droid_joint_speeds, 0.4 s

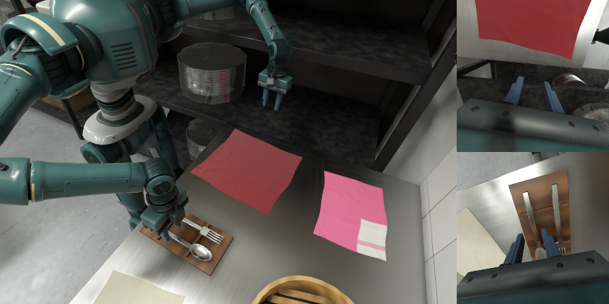R joints 83 65 -110 112 -103 68 -124, 388 -304 923, 1 0 -100, 10 99 0, 36. L joints 103 49 -120 99 96 -70 127, 472 261 1003, 0 1 -100, -98 18 0, 39. Torso joints 498. Base. Camera 646 -554 1522, -28 67 -69, 91 41 3

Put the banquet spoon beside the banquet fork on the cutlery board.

[-0.14, -0.25, 0.02, -0.43, 0.05, -0.15, -0.18, 0.68, 0.00, 0.00, 0.00, 0.00, 0.00, 0.00, 0.00, 0.65, 0.000, 0.000, 0.000, 0.000]
